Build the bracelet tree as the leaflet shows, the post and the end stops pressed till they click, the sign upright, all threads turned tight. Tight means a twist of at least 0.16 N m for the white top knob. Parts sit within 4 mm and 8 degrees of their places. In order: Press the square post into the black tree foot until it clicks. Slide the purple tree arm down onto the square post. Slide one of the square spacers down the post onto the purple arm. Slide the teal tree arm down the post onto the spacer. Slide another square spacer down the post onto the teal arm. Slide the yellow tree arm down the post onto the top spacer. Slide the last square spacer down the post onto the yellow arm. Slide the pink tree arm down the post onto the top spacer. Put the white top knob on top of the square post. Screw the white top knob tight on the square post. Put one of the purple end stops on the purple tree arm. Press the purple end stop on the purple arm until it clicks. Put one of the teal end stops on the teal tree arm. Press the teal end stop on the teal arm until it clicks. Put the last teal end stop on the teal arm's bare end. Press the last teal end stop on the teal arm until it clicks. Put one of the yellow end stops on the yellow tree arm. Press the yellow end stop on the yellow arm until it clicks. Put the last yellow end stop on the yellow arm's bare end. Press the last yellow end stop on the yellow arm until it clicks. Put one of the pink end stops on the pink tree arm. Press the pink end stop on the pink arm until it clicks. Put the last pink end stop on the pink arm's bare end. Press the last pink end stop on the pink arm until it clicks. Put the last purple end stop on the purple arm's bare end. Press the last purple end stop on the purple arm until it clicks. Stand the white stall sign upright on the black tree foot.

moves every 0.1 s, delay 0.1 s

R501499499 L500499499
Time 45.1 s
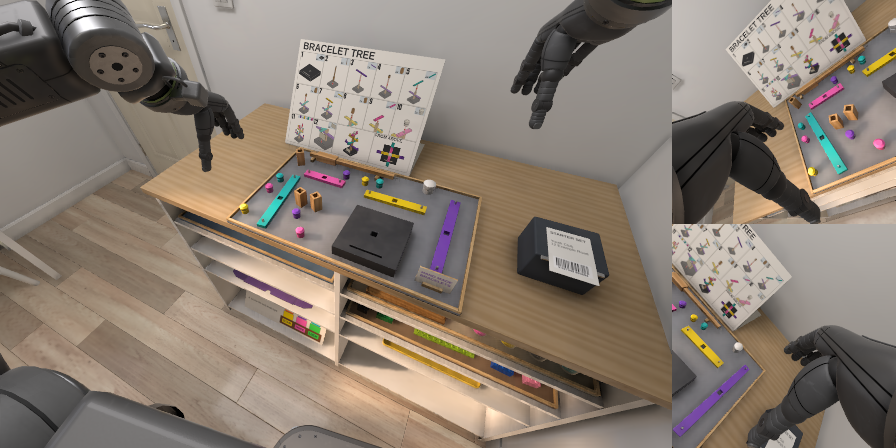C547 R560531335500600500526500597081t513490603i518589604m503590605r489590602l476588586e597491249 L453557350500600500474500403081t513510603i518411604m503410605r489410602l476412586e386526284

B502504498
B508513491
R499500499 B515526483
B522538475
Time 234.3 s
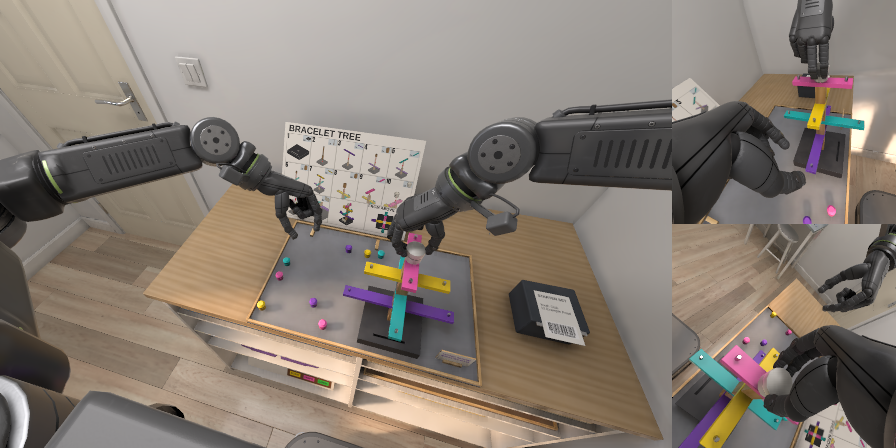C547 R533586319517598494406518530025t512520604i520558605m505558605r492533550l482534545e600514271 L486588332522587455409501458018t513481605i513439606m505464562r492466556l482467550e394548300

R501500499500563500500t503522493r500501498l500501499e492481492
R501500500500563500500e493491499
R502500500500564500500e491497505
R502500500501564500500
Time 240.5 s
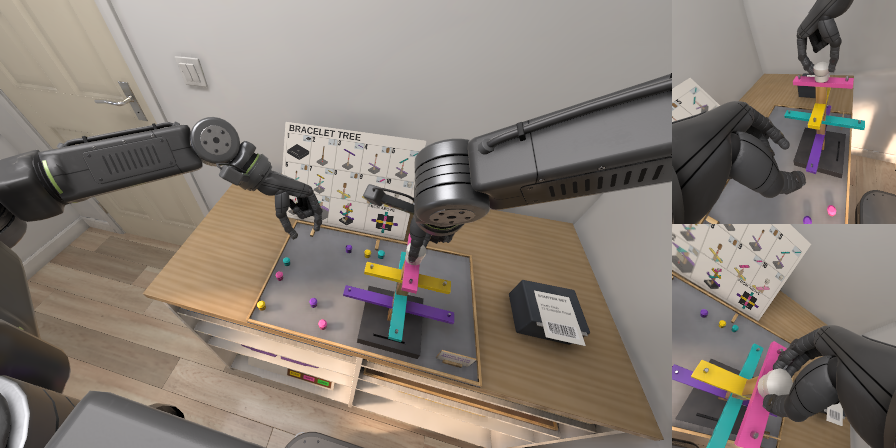C547 R534586319492598485548517586025t513519604i520557605m505558605r492535548l482535543e583500273 L486588332522587455409501458018t513481605i513439606m505464562r492466556l482467550e394547300

R501500498500485500500t500499500i500501500m500501500r500499500e507502497
R500500499499475500500t500499500i500501500m500502500r500499500
R500499499500460500500t499498500i500502499m500502500
R499499499500448500500t499498500i500502500m500503500e531514490
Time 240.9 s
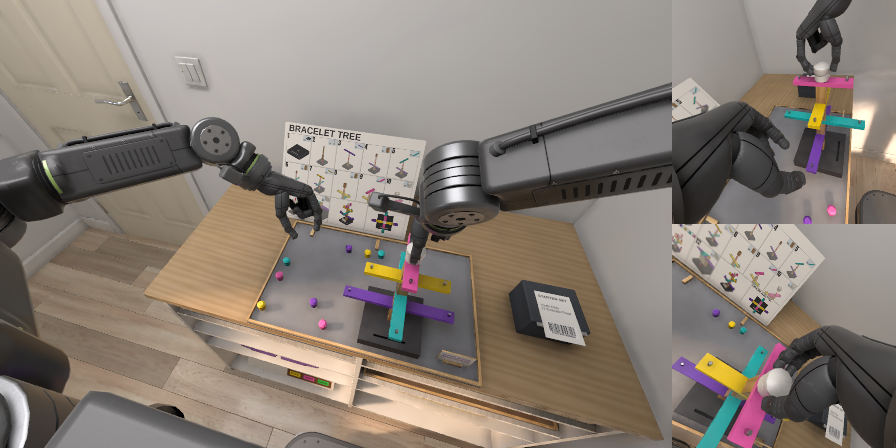C547 R534586319495598483531518594030t513517605i521559606m505560605r492534548l482535543e585500272 L486588332522586455409501458018t513481605i513439606m505464562r492466556l482467550e394547300

R499499498500441501500t500495500i500506500m500505500r500500502l500500501
R499499498500438501500t500497500r500501504l501498503
R500499498500437501500i499503500r500500504l500498504
R500498499501436501500l500499502
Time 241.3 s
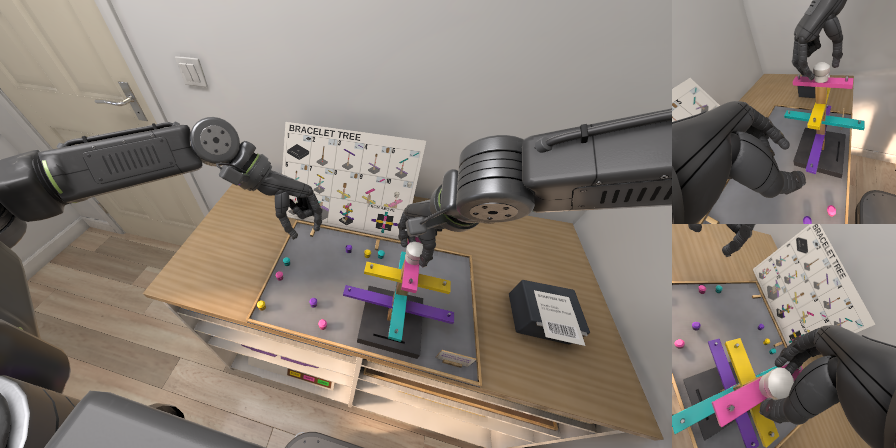C547 R533586319508598483458519589039t513513605i520565606m505565605r492534551l482533546e598508268 L486588332522587455409501458018t513481605i513439606m505464562r492466556l482467550e394547300

R500499499501436501500r500500502l500500501
R500499499500436502500r500500502l500500501e516541509
R500499498500437502500
R500499497500437502500r500500502l500500501
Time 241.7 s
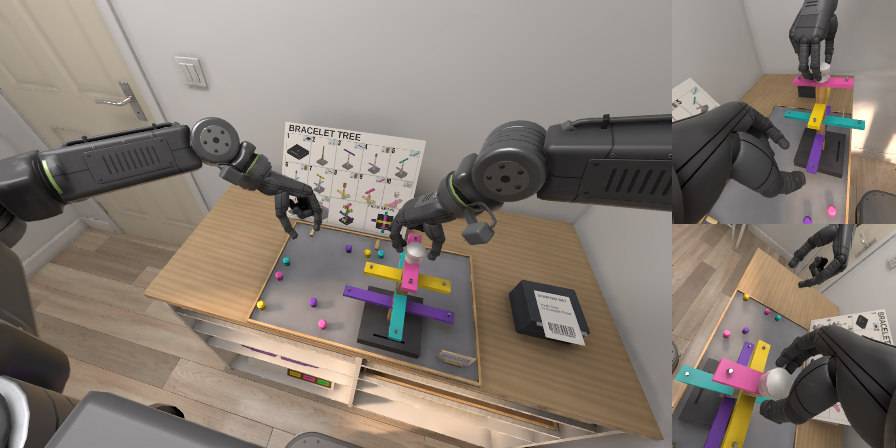C547 R533586319517598493410519539039t513513605i520565606m505565605r492534553l482533548e604521270 L486588332522587455409501458018t513481605i513439606m505464562r492466556l482467550e394547300

R499499497500436501500l500500501e492532521
R500500497500436501500t500503500i500496500m500497500r500500502l501500502
R500500497500436501500t500506500i500494500m500495500e476509524
R500500497499438501500i500494500m500495500e470492522
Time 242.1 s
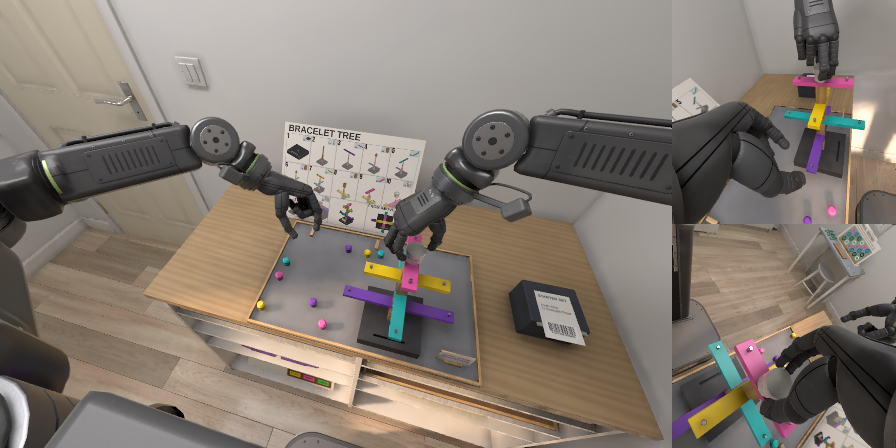C547 R533586319517598504404518477036t513515605i520563606m505564605r492534555l482533549e603528275 L486588332522587455409501458018t513481605i513439606m505464562r492466556l482467550e394547300

R500499497500445500500t500505500i500493500m500495500e470486519
R500499498500456500500t500502500i500498500m500495500
Rt500500499m500495500e485496509
R501499499500491500500t499506499i500495499m500499500
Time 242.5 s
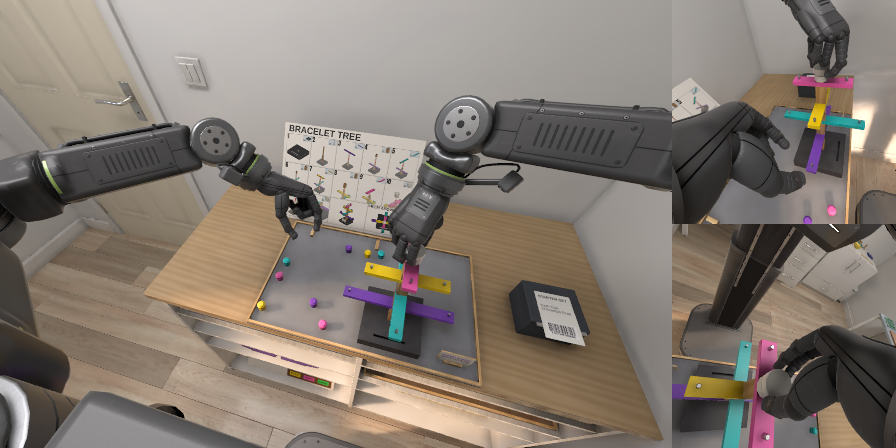C547 R533586319511599513436516425029t513517605i520559606m505558606r492534556l482533550e593527282 L486588332522587455409501458018t513481605i513439606m505464562r492466556l482467550e394547300

R501499499500510499500t500515497i499490498m500496498r500500498l500500499
R501499499500524499500t501519495i499489497m500494497l500500498
R501500499501540499500r500500497e515491486
R501500500501552500500i498488497m500493498l500500498
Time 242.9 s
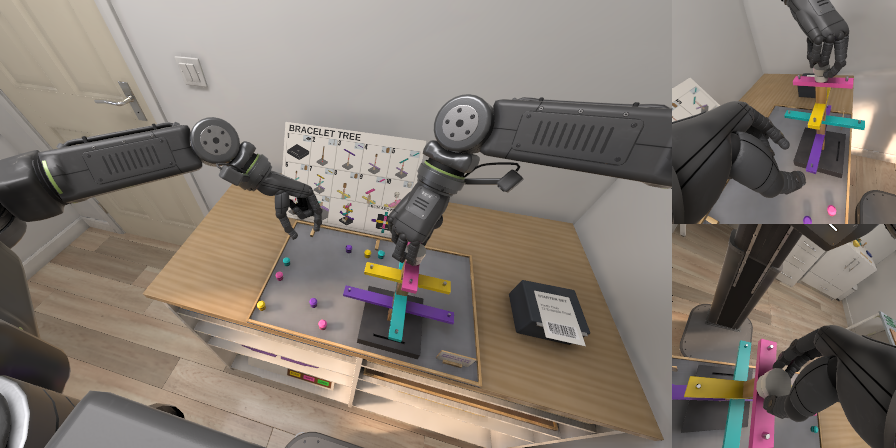C547 R533586319513599511426517434026t512519604i521557606m505557605r492534554l482533548e594526281 L486588332522586455409501458018t513481605i513439606m505464562r492466556l482467550e394547300

R501499500501560500500t503519496m500493498r500500498l501500498e517480478
R501499500500563500500t504521494i498487496m500492497r500500498
R501500500500564500500t504523493i498486496m500491497r500500498l500500498e505466477
R501500500501564500500t505524492m500490496r500500498l500500498
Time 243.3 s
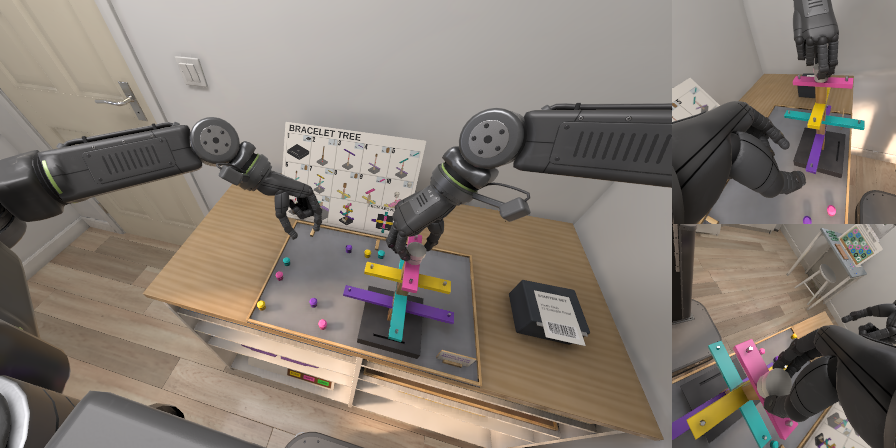C547 R533586319518598498402518503025t511519604i521557606m505557605r492534551l483533546e600517273 L486588332522586455409501458018t513481605i513439606m505464562r492466556l482467550e394547300

R502500500501564500500i497486496r500500498e492461481
R502499499501563500500r500500498l500501498e491469486
R502500499501563500500e492480492
R502500499501563500500e495493499
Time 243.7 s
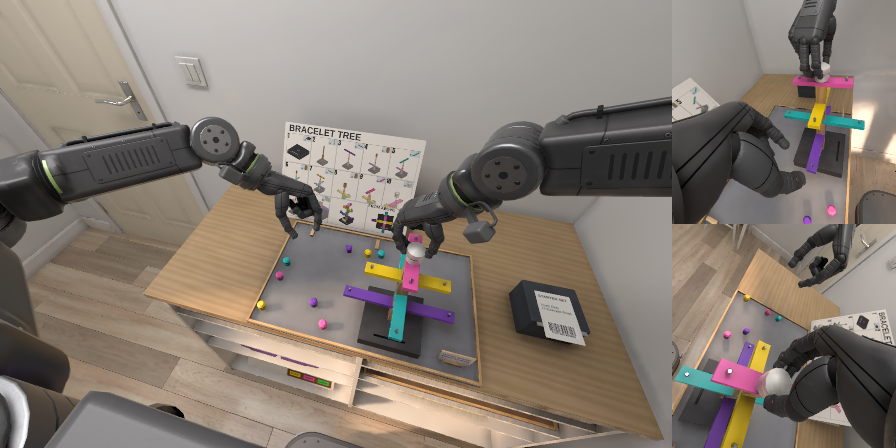C547 R534586319515598488423519561025t512519604i520558606m505557605r492534549l482534544e598508268 L486588332522586455409501458018t513481605i513439606m505464562r492466556l482467550e394547300

R502500499501564500500r499501499l500501499e491496505
R502500499501564500500
R501499499501564500500
R501500498501563499500e465484513
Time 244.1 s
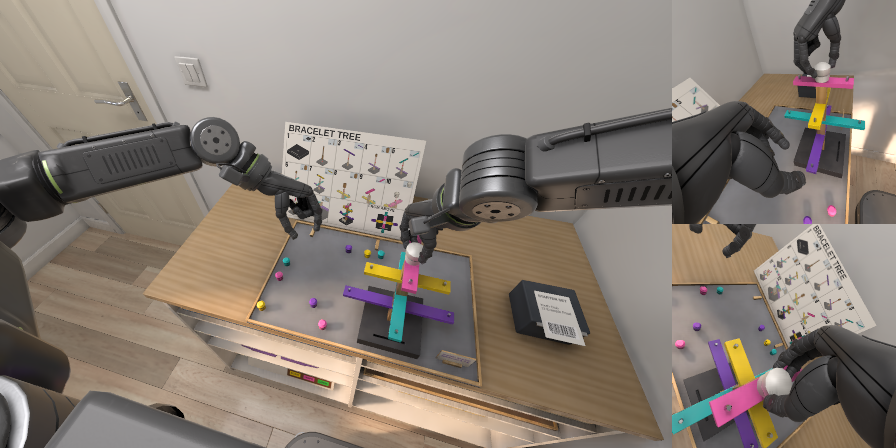C547 R533586319503598481483519597025t512519604i520558606m505557605r491535548l482535543e595505268 L486588332522587455409500458018t513481605i513439606m505464562r492466556l482467550e394547300

R501500498501555499500t505524493i498485495m500491497r500501499
R501500498501544498500
R501499498500528499500
hold
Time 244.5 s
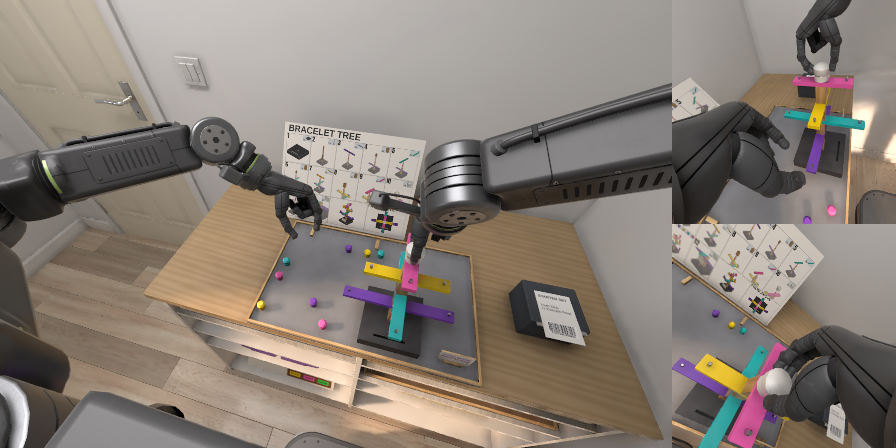C547 R534586319493598484540518590025t512519605i520557606m505557605r491535547l482535543e585500272 L486588332522587455409501458018t513481605i513439606m505464562r492466556l482467550e394547300

hold
hold
Rt505521494i498486496m500492497r500501500
Rt504517495i498488497m500494498
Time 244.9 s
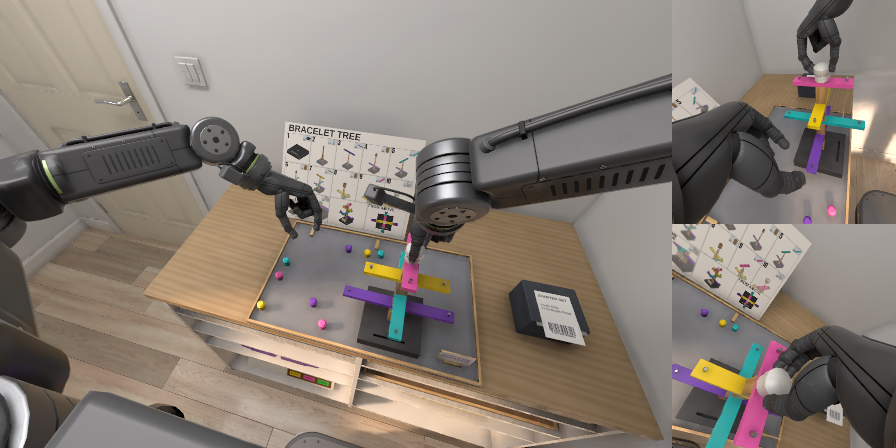C547 R534586319491598484547518586025t513519605i520558606m505557605r491536547l482535543e583500273 L486588332522587455409501458018t513481605i513439606m505464562r492466556l482467550e394547300

R500500499500499500500t502509498i499494499m500497499
R500500499500497500500t499500500i500499500m500499500r500499500
R499500499500491500500t500499500i500501500m500501500
R499500499500481500500t500499500i500502500m500502500e510502496
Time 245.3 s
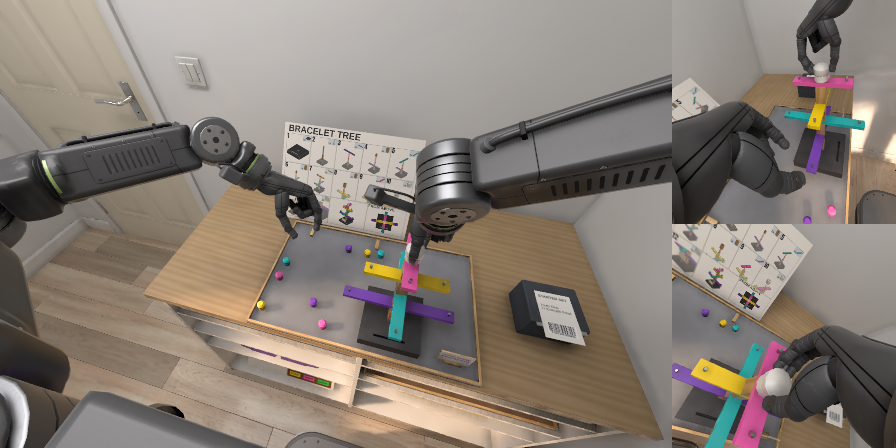C547 R534586319492598484546518587028t513518605i520558606m505558605r492536547l482535543e583500273 L486588332522587455409501458018t513481605i513439606m505464562r492466556l482467550e394547300

R499500499500467500500t500499500i500502500m500502500
R500499498500454500500t500498500i500502500m500502500
R500499498500444500500t500494500i500506500m500507500r500500502l500500502e533516489
R500499498500439501500t500496500r500499503l500499503
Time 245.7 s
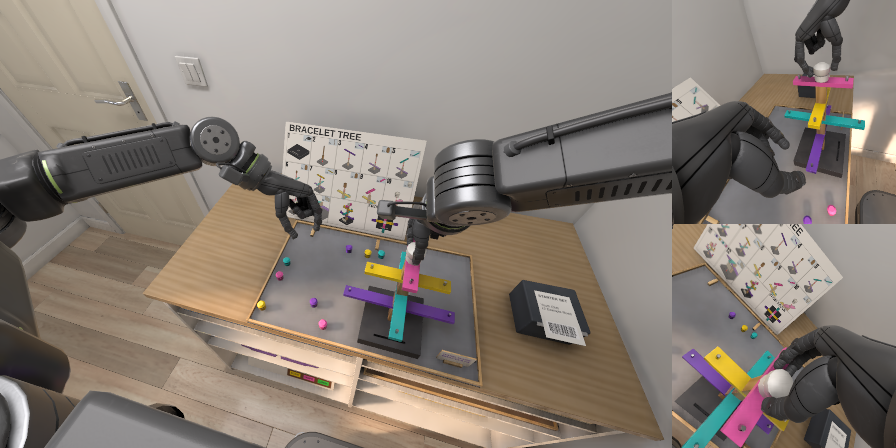C547 R533586319499598482509518598032t513516605i520561606m505561605r492535547l482535543e589502271 L486588332522586455409501458018t513481605i513439606m505464562r492466556l482467550e395547300

R500499498501437501500t500498500i500503499m501504500r500498504l501498505
R499499499501437501500m501500500r500499505l500499503
R500499499501437501500l500500503
R500499499500437501500t500501500m500499500r500501503l500500502e520540507
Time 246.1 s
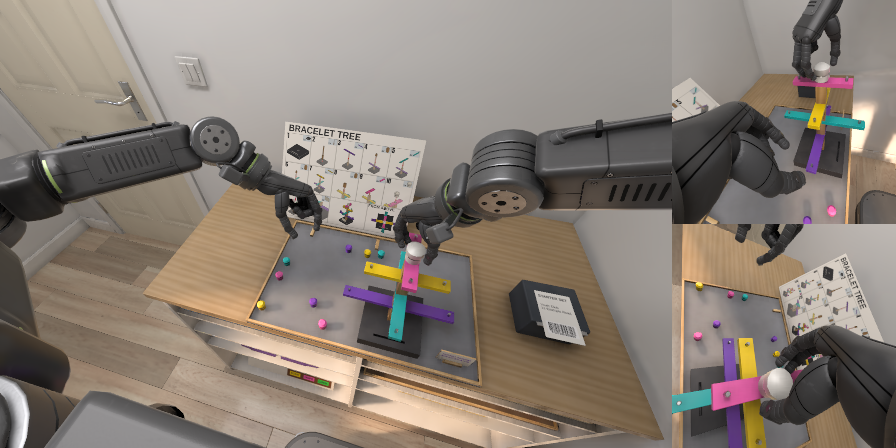C547 R533586319511598485443518580040t513513605i520565605m505566605r492533553l482533547e599509268 L486588332522587455409501458018t513481605i513439606m505464562r492466556l482467550e394547300

R500499498500436501500r500500502
R500500497499436501500l500500501
R500500497499436501500l500500501e497536519
R500500497499436501500
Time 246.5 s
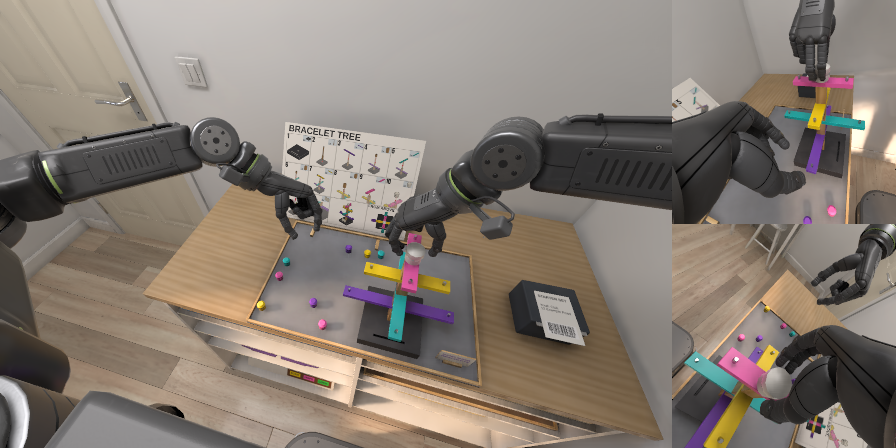C547 R533586319518598496404519522039t513513605i520565605m505565605r492534555l482533549e604523271 L486588332522587455409501458018t513481605i513439606m505464562r492466556l482467550e394547300

R500499497500436501500t500505500i500495500m500495500e482521523
R500500497500436501500e474504523
R500499497500441501500t500505500i499495500m500495500e470488520
R500499497500450500500t500505500i500495500m500495500e471485517
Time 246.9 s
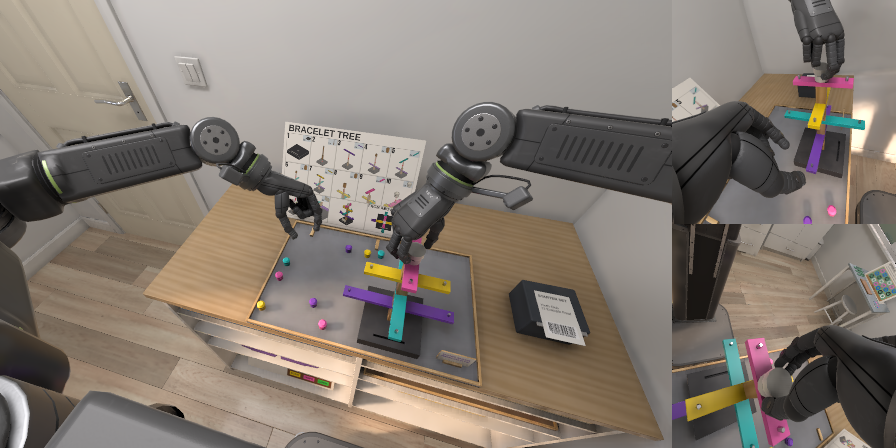C547 R533586319515598508414518452031t513517605i520561605m505561605r492534555l482533550e600530278 L486588332522587455409501458018t513481605i513439606m505464562r492466556l482467550e394547300

R501499498500466500500t500505500m500495500
R501499498500483500500t500505499i500499500m500499500
R501499499500502500500t501514496i499496499m500496498r500500498l501500499
R501500499500518500500t501522493i498491497m500492496l501500498
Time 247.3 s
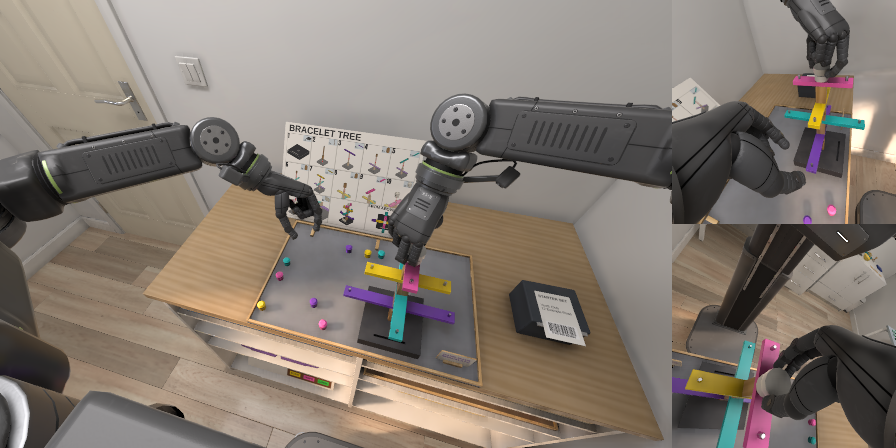C547 R533586319511599513437517424028t513519605i520559605m505559606r492534555l482533550e593527282 L486588332522587455409501458018t513481605i513439606m505464562r492466556l482467550e394547300

R500500499500534499500t501523493i498490497m500490496r500500497e512493489
R500500499500549499500t502523493i498488497m499488496l500500498
R500500500501559500500r500500498l500500498e518480478
R500499500501565500500r500500498
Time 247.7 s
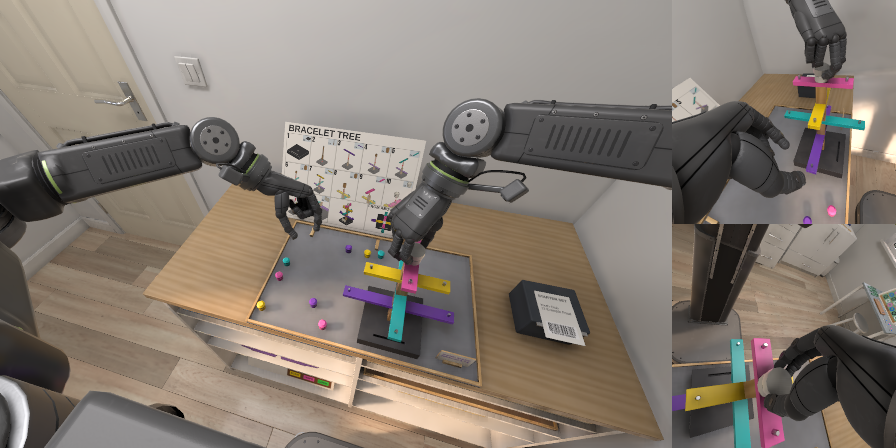C547 R533586319517598506409518463025t512520605i520558605m505558605r492533552l482533547e598523277 L486588332522587455409501458018t513481605i513439606m505464562r492466556l482467550e394547300

R501499500501566500500m500490497r500500498l500500498e509467476
R501500500501567501500
R501500500501567501500r500500498l500501498e492459480
R501500500501567501500e488465485
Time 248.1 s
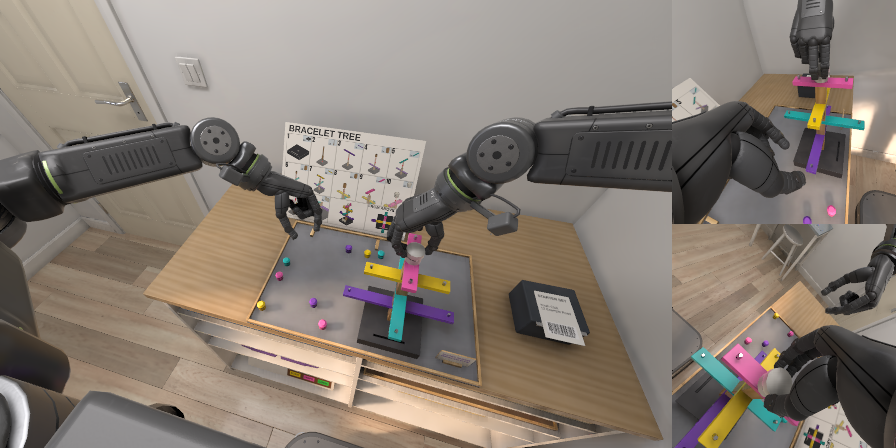C547 R533586319518598495406518527025t512520605i520558605m504558605r492533550l482533545e600515271 L486588332522586455409501458018t513481605i513439606m505464562r492466556l482467550e394548300

R501500500500566500500e488476492
R501500500500566500500r500501499l500501499e489485498
R502500500501567500500
R502500500502567500500
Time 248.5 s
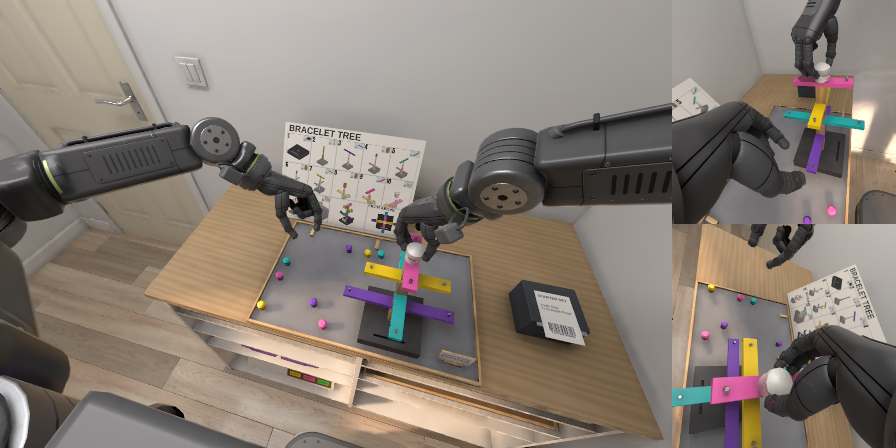C547 R533586319509598484450519585025t511520605i520558605m504558605r492534548l482535544e597505267 L486588332522586455409501458018t513481605i513439606m505464562r492466556l482467550e394547300

R502500499502562499500
R501500499501553499500t504523492r500501499l500500499
R501499499501538499500
R501500499500522499500
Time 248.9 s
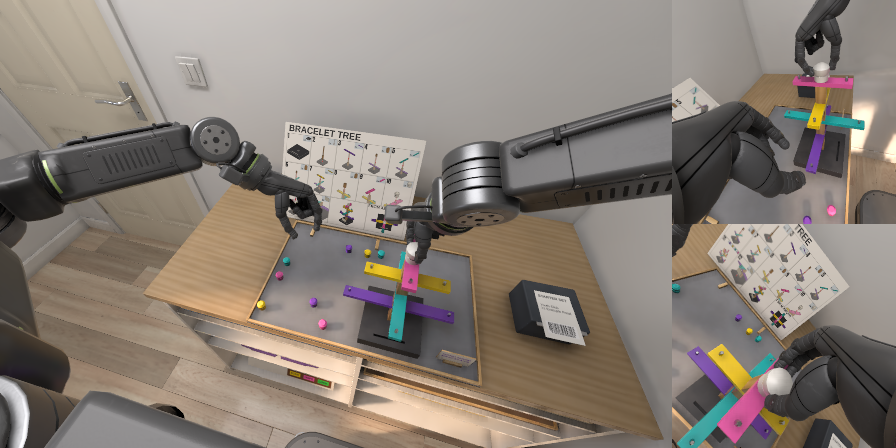C547 R534586319497598483515518597025t511520604i520558605m504558605r492535548l482535543e588499269 L486588332522587455409501458018t513481605i513439606m505464562r492466556l482467550e394547300

hold
Rr499501499
hold
R501500499500500500500
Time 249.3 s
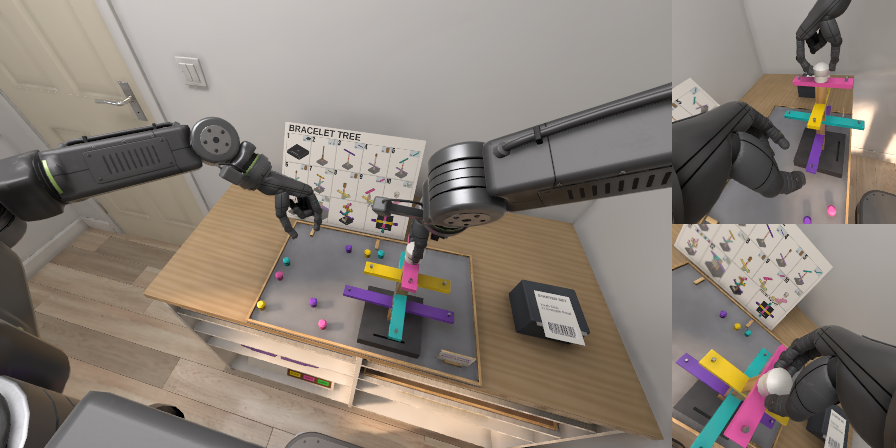C547 R533586319496599483527517595025t511520604i520558605m504558605r491536547l482535542e584498271 L486588332522587455409501458018t513481605i513439606m505464562r492466556l482467550e394547300

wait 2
R500499499500498500500t504518495i499492498m500492497
R500499499500495500500t501506499i500497499m500497499
R500499499500485500500t500499500i500501500m500501500
R500500499500474500500i500501500
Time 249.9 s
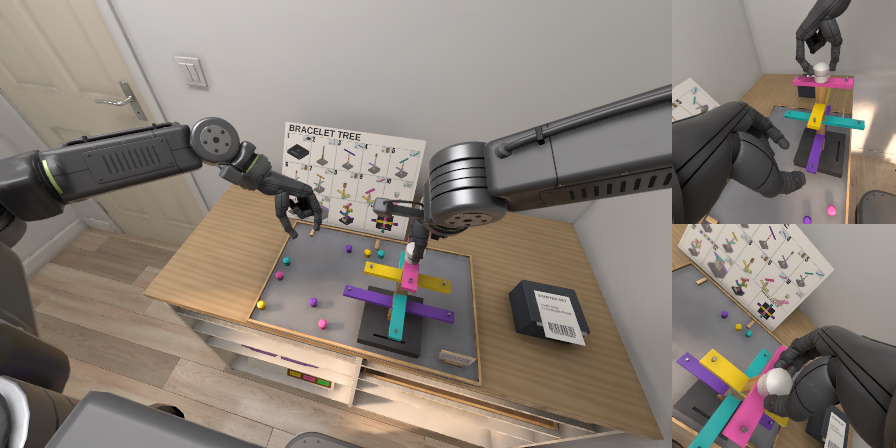C547 R533586319496599483524517596027t512519605i520559605m504558605r491536547l482535542e585498271 L486588332522587455409501458018t513481605i513439606m505464562r492466556l482467550e394547300

R500499498499458500500t500499500i500502500m500502500e525513493
R500499498499446500500t499499500i500503500m500502500
R500499498500437501500t500494500i500506500m500506500r500499501l500500501
R500499498500434501500t500495500i500504500l501498502
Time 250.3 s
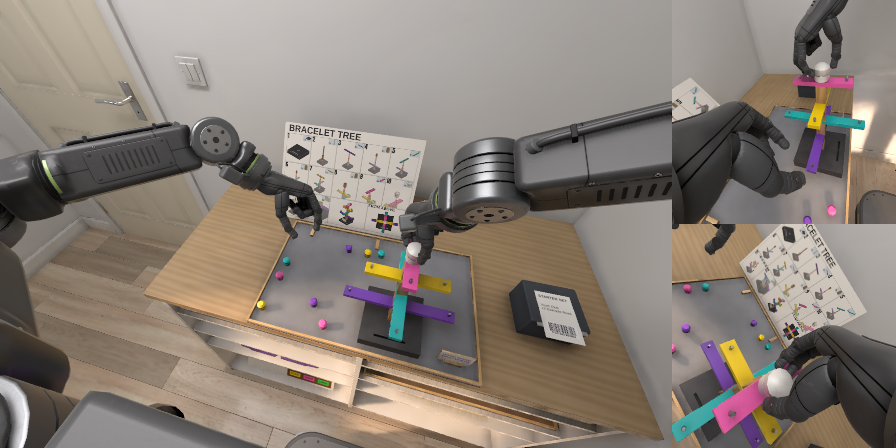C547 R533586319505598482477519596032t512517605i520562605m504561605r491536547l482535542e592502269 L486588332522587455409501458018t513481605i513439606m505464562r492466556l482467550e394547300

R500499499501433502500t501497500m501503500r500500504l500499503
R500499498500433501500r500499503l501499505e524545508
R500499498500433501500r500499506
R500499497500433501500l500500503
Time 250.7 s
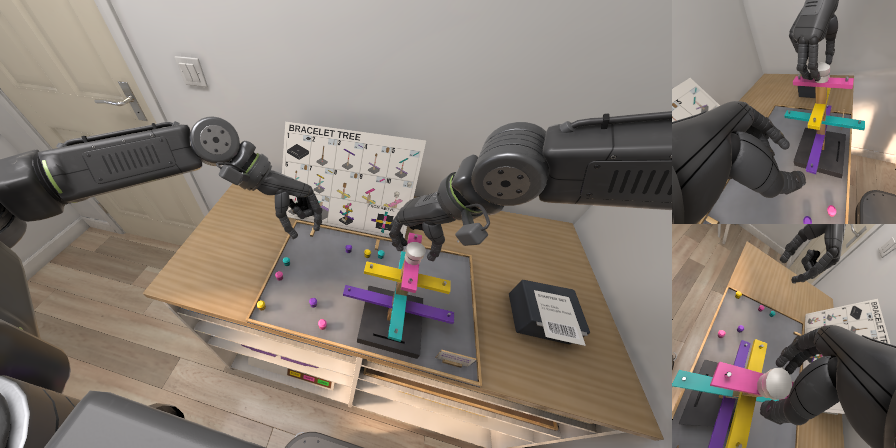C547 R533586319516598490417519553039t512513605i520565605m505565605r491535551l482534547e602514269 L486588332522587455409501458018t513481605i513439606m505464562r492466556l482467550e394547300

R499500497500433502500r500500504e496538521
R500500497499433501500t500503500i500498500m500497500r500500502l500499502
R500500497499433501500t500505500i500496500m500495500e478516525
R500499497500434501500t500505500i500496500m500495500e471497523
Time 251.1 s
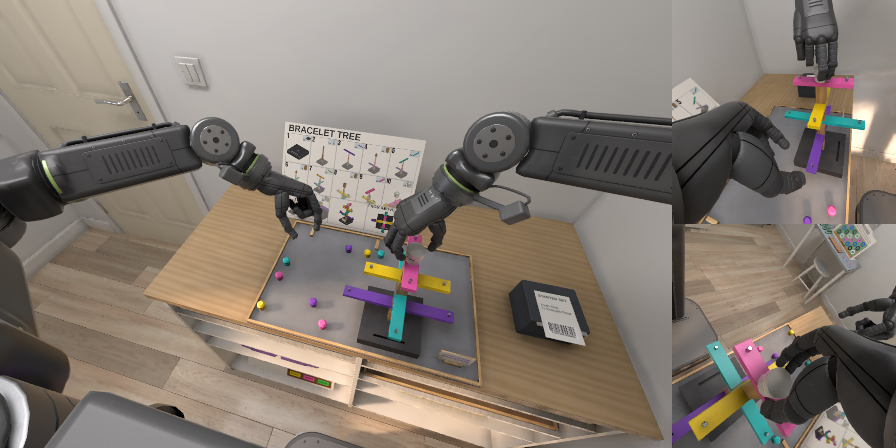C547 R533586319517598505406518472035t513515605i520563605m505563605r491534555l482533550e601529276 L486588332522587455409501458018t513481605i513439606m505464562r492466556l482467550e394547300

R500499497500442501500t500505500i500496500m500495500e467482519
R500499497500453500500t500505500i500496500m500495500e468476514
R501499498500471499500t500500499i500496500m500500499
Rt500502499i500501500m500499499
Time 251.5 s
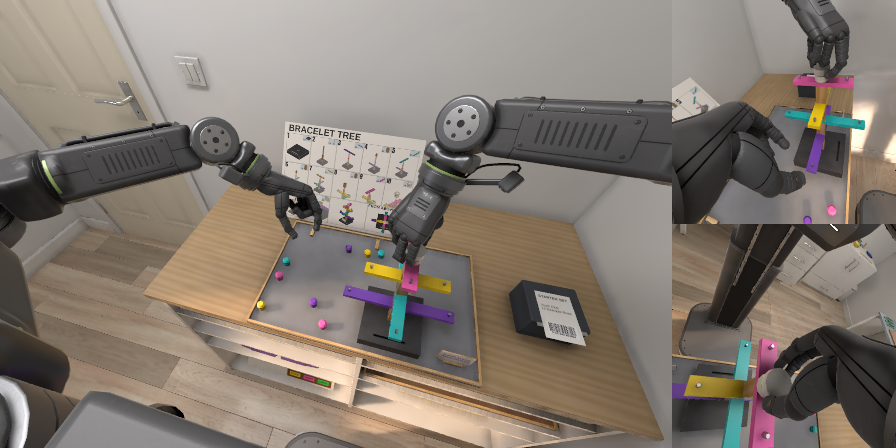C547 R533586319511599513434517427028t513518605i520559605m505559606r491534555l482532550e594524281 L486588332522587455409501458018t513481605i513439606m505464562r492466556l482467550e394547299

R502499498500495500500t500513497i499496499m500495498r500500499l501500499
Rt502524493i499491498m500489497r500500497l501500498
Rt503530489i498486496m499486495
Rt502521494i499490498m500489497l501500498
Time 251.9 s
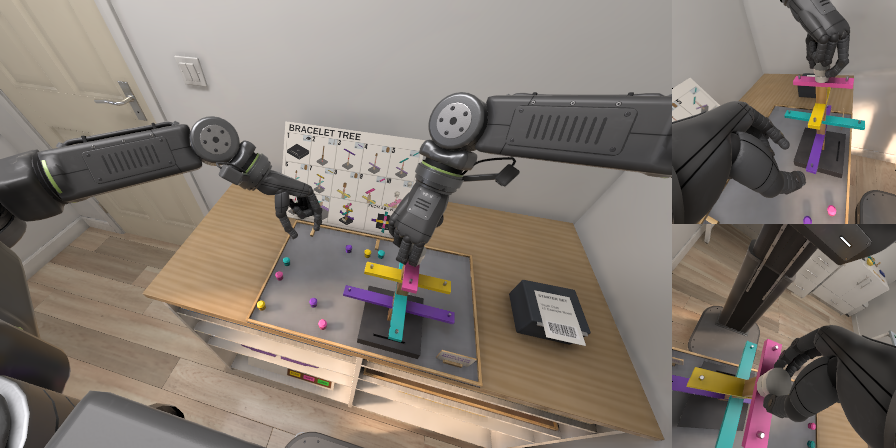C547 R533586319510599513440517422026t513520604i520559605m505558605r491534554l482533549e591522281 L486588332522587455409501458018t513481605i513439606m505464562r492466556l482467550e394547299

R500499498500505499500i499491498m500490497r500500498l501500498
R500500499500514499500t502520494r500500498e503496497
R500500499500522500500r500500498l500500498
R500500499501527500500
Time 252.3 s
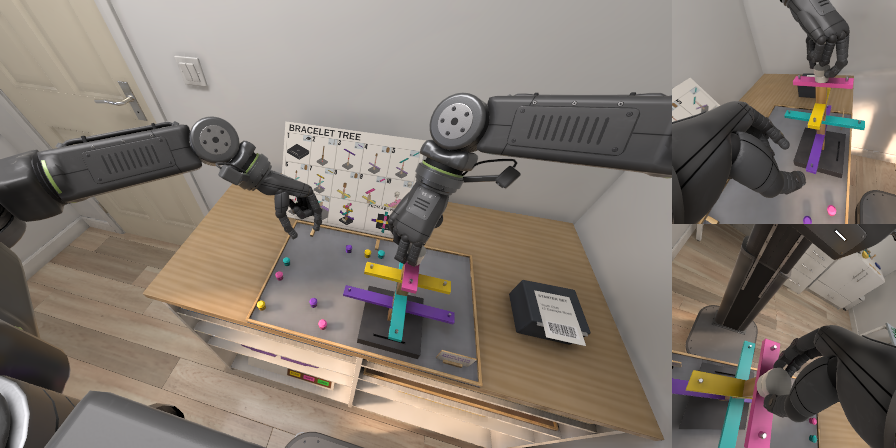C547 R533586319512599512434517427026t512520604i520558605m505558605r492534551l483533546e591522281 L486588332522586455409501458018t513481605i513439606m505464562r492466556l482467550e394547299

R501500499501529500500r500500498l500500498e510493490
R500500499501529500500
R500500499500529500500t503521494r500501498l500501499
R500500499500529500500l500501499
